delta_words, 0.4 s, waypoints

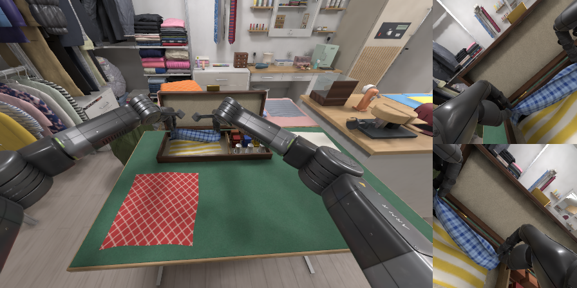R 6 376 563, -1 96 26, -16 -26 95, 0, tips 14 40 125, 24 48 125, 6 52 125, -10 43 56, -22 42 51. L -197 365 555, -1 96 27, -6 27 -96, 0, tips 15 -39 125, 23 -52 126, 2 -47 125, -10 -43 56, -22 -42 51. Base. Head -3 30. Camera 1269, 1 64 77, 100 -1 0

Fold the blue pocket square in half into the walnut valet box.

R down 15 near 15 tipnear 3 open 1t503523491i496489495m499492496r500500500l500500500 L down 20 near 20 tipaway 0t503477491i498510496m503510494r500500500l500500500 B500499500
